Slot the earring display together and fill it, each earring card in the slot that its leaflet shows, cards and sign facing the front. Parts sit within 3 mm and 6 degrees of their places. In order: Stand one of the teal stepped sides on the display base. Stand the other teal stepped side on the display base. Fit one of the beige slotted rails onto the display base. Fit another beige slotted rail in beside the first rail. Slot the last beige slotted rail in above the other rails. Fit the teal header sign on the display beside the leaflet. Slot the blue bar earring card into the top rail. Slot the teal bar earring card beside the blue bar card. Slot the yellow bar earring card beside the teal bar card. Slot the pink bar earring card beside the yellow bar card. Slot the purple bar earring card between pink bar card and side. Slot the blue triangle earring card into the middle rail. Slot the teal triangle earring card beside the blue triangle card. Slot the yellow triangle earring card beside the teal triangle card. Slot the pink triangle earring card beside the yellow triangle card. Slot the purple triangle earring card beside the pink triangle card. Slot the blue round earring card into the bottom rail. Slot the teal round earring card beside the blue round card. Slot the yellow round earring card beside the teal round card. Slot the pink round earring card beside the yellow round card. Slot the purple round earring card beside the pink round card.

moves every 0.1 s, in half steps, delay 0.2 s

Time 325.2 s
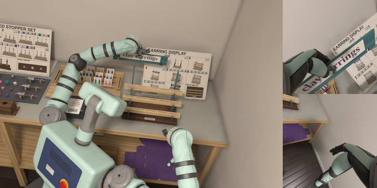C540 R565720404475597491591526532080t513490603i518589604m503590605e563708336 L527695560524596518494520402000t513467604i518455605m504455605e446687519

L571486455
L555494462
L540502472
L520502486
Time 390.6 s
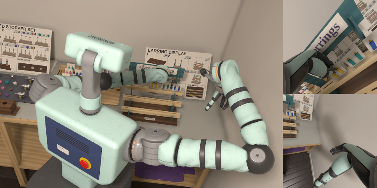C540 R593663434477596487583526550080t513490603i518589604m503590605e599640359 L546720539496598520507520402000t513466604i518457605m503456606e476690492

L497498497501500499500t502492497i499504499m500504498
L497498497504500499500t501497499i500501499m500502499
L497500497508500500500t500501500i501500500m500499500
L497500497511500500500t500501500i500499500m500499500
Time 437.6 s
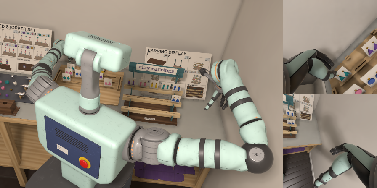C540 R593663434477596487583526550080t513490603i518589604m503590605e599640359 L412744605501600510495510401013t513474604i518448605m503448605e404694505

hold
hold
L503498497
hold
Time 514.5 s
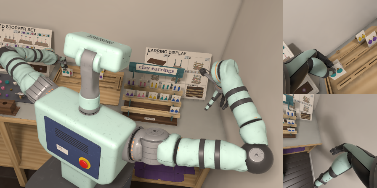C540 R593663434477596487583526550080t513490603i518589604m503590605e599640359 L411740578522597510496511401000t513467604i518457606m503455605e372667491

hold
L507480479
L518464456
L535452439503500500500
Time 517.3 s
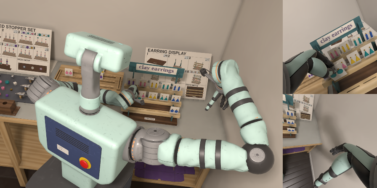C540 R593663434477596487583526550080t513490603i518589604m503590605e599640359 L527726511535583543505545411000t513467604i518458606m503455605e443714494

L595526476508500494500e586482470
L591532483506502494500e582478472
L582536489503502497500e575474470
L561534499
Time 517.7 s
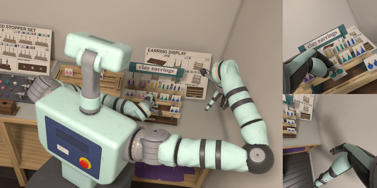C540 R593663434477596487583526550080t513490603i518589604m503590605e599640359 L551734505537579549507550414000t513467604i518458606m503455605e462712487

L537526506
L513514507
L499504504
hold
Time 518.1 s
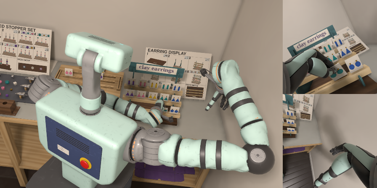C540 R593663434477596487583526550080t513490603i518589604m503590605e599640359 L559739506538579549507551414000t513467604i518458606m503455605e471708483

hold
hold
hold
hold
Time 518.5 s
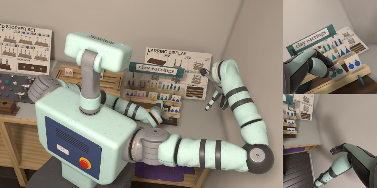C540 R593663434477596487583526550080t513490603i518589604m503590605e599640359 L559739506538579549506550414000t513467604i518458606m503455605e471708483

L496498501
hold
hold
L496496499
hold
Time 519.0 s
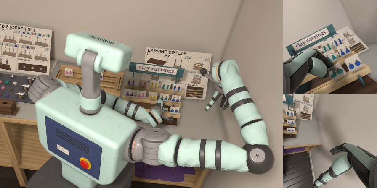C540 R593663434477596487583526550080t513490603i518589604m503590605e599640359 L558739506538579549506550414000t513467604i518458606m503455605e471708483

L497498500501500499500
L496498499506498497500t500491497i499508497
L496498499507496499500
L496498499506498497500
L497500500504500499500
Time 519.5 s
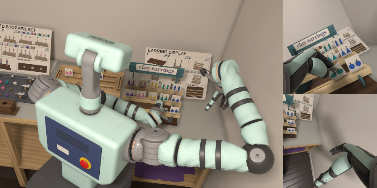C540 R593663434477596487583526550080t513490603i518589604m503590605e599640359 L558739506538577552508553416000t512467604i518458605m503455605e471709482

L497502503
L497502503
L497502503
L497498508492500500500
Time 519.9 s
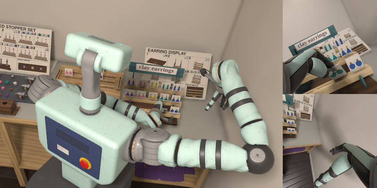C540 R593663434477596487583526550080t513490603i518589604m503590605e599640359 L558740507538576553508554416000t512467604i518458605m503455605e471709482

L497492514476500501500
L497490520465500501500e494482523
L497492523462500501500e496480524
L496496524463500503500e496482521
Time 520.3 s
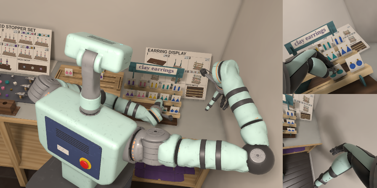C540 R593663434477596487583526550080t513490603i518589604m503590605e599640359 L558740510538585537508537407000t512467604i518458605m503456605e470707485

L494498523465500504500e497484517
L496502518472498508500e506484508
L501504510486498514500
L508502503496494518500
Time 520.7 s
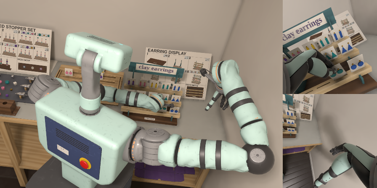C540 R593663434477596487583526550080t513490603i518589604m503590605e599640359 L558740513534592518508516402000t512467604i518458605m503456605e470704488

L510504501497486520500
L508506500496484516500t502490497e548468472
L504508499496490507500
L501508501496496501500
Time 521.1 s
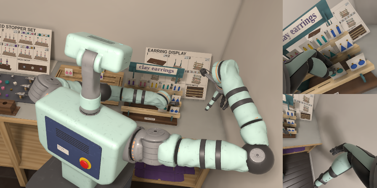C540 R593663433477596487583526550080t513490603i518589604m503590605e599640359 L560741514520597516514514402000t511467604i518458605m503455605e479698484

hold
hold
hold
hold
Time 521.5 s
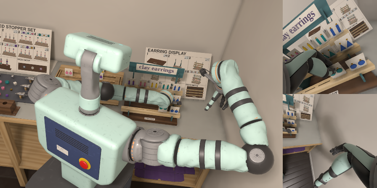C540 R593663434477596487583526550080t513490603i518589604m503590605e599640360 L560741514520597515516512402000t511466604i518458605m503455605e480697483

L499494499e501490504
L497484500e501484510
L497480497504500499500e499490507
L494482492508502497500
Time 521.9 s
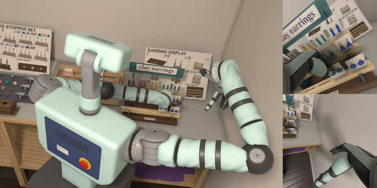C540 R593663434477596487583527550080t513490603i518589604m503590605e599640359 L560740514519597515516512402000t511467604i518458605m503455605e480695484

L492488486517504494500
L490496482525506492500
L490500479531508489500
L490502476533508487500t504490496m501504498
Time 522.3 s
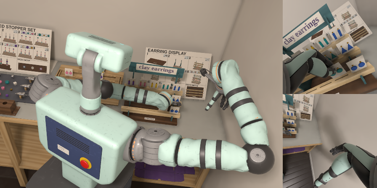C540 R593663434477596487583526550080t513490603i518589604m503590605e599640359 L559738511525592529513526404000t511467604i518458605m503455605e477698485

L492502477533508487500
L490502479531508489500
L492502480527508490500
L494500486520506492500e493518490
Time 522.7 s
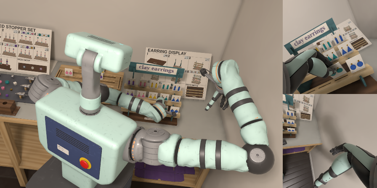C540 R593663434477596487583527550080t513490603i518589604m503590605e599640359 L558739507535580548510548413000t512467604i518458605m504455605e474704485

L496500493510502496500e497514492
Le501504496
hold
hold
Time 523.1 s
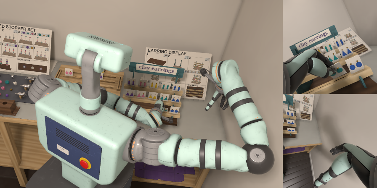C540 R593663434477596487583526550080t513490603i518589604m503590605e599640359 L558739506538576553510553416000t512467604i518458605m504455605e473707483

L496502501496496499500
L494506506493494496500
L496506507493494496500
L499504504494496497500
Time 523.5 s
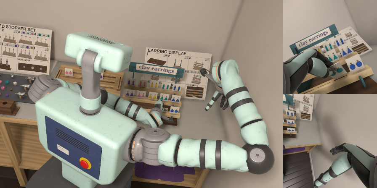C540 R593663434477596487583526550080t513490603i518589604m503590605e599640359 L558740507538577551513551415000t512467604i518458605m504455605e473707483

L499502501
L497502503
L496502504
L497500503
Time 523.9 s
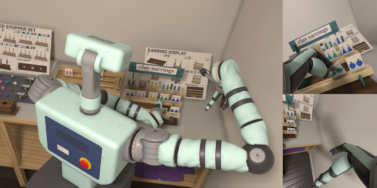C540 R593663434477596487583526550080t513490603i518589604m503590605e599640359 L558741508538578550515548414000t512467604i518458605m504455605e473707482

hold
L497498500
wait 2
L497496503492500500500
L497494506484498501500
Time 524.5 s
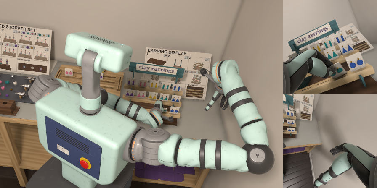C540 R593663434477596487583526550080t513490603i518589604m503590605e599640359 L558742508538578550515548414000t512467604i518458605m504455605e473707482

L497494508484500501500
L497494508486500500500
L497494506490500499500
L497494503492500500500
